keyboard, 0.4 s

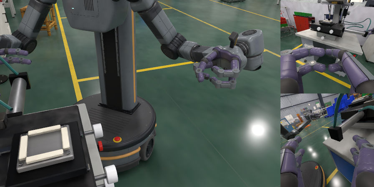R -465 375 773, 94 20 -27, -32 29 -90, 151, tips 22 -87 176, 22 87 176, -22 87 176, -22 -87 176. L 187 343 655, -75 21 -63, -65 -8 75, 0, tips 0 2 175, 22 -15 131, -22 -12 130, -22 12 131. Camera 1170, -1 52 86, 100 1 0

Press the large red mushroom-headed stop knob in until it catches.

L> a43 f57 s6 i5 e5 l3 thumb 0 -3 -1 index 0 1 -1 ring 0 1 -1
